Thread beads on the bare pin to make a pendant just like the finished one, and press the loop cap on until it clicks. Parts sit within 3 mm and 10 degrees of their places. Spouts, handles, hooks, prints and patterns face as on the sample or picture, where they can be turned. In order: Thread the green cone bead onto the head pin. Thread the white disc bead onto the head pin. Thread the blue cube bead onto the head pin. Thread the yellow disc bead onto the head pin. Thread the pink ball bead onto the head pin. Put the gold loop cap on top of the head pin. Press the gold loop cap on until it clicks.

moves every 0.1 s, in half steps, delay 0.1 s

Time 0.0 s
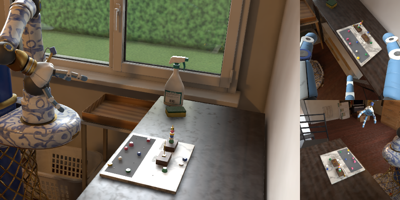C522 R439609545576555534531514406142t500418647i571541647m429541647e389546600

hold
B504500500
B513500500
B524500500
B532500500
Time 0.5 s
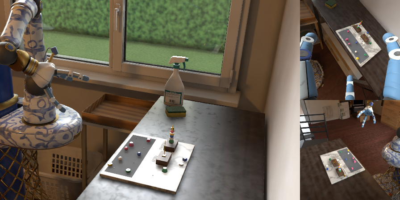C522 R443609543576555533531514406142t500418647i571541647m429541647e394546599

B536500500
B534500500
B527500500
B515500500
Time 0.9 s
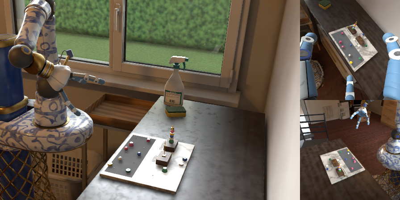C522 R457609538576556534531514406142t500418647i571541647m429541647e407546594

hold
hold
hold
hold
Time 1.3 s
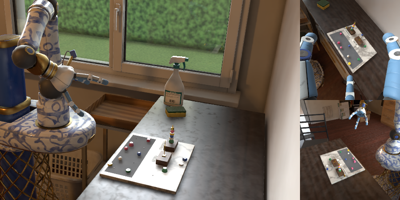C522 R458609538576555534531514406142t500418647i571541647m429541647e408546593

hold
hold
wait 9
R506504499497498500500t500503500i498499500m502499500
R514510498493496503500t500508500i493496500m507496500
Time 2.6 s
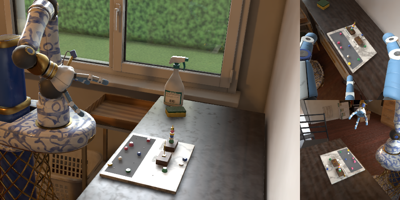C522 R458609538576556534532513406142t500419647i570541647m430541647e408546593

R526518494491496506500t500512500i490494500m510494500
R533522492487494508500t500511500i491495500m509495500
R537526492483492510500t500508500i491495500m509495500
R540528492481490509500t500506500i491495500m509495500
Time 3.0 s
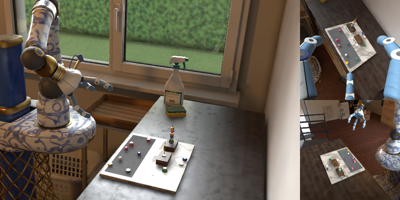C522 R463613537572561532535508407123t500431647i560535647m440535647e409546592

R541530490481490509500t500505500i491495500m509495500
R543530489481490509500t500505500i491495500m509495500
R543530491483490510500t500506500i491495500m509495500
R542530493482490512500t500507500i491495500m509495500
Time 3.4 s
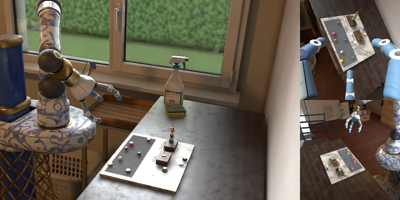C522 R472620535565570529543498410102t500438647i550529647m450529647e412546590

R543530491483490510500t500508500i490494500m510494500
R541530490483488510500t500508500i490494497m510494497
R541532490485488511500t500508500i490494493m510494493
R543532491485488511500t500508499i490494488m510494488
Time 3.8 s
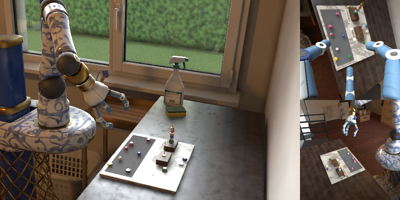C522 R481627533556579526551492414078t500447647i538522646m462522646e416547587

R543532491485488511500t500509498i490494488m510494488
R543530491483488510500t500511493i491495492m510495492
R540532492485488511500t500512490i490495497m510495497
R540530492485488511500t500512488i496497499m504497499
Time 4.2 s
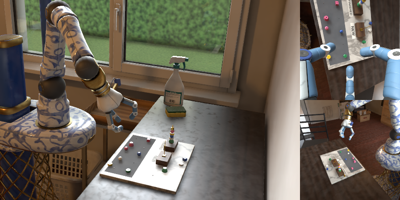C522 R490634530547586521560487421051t500460643i526515633m474515633e422549583

R543530491486486512500t500511492i495497500m504497500
R543532491486486512500t500508496
R541534490487486511500t500506499
R540532492487486511500t500505500
